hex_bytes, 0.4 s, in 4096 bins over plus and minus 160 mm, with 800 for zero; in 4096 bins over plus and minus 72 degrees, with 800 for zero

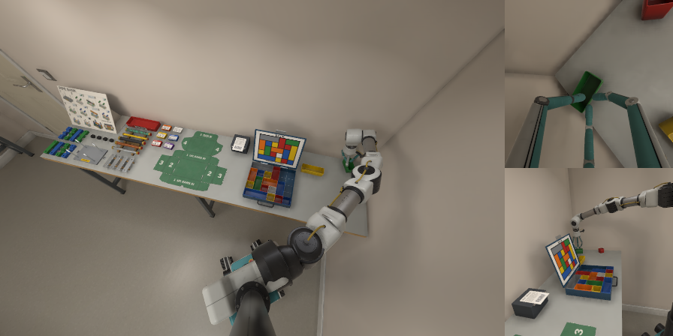R 643 1049 639, 34 94 1, -94 34 -5, 17, tips 0 -15 199, 13 7 199, -13 8 199. Base. Head -25 60. Camera 1979, -1 87 49, 100 1 0

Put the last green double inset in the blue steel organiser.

7F882A8767FD803805E7D800800800800800800800800800800800800800800
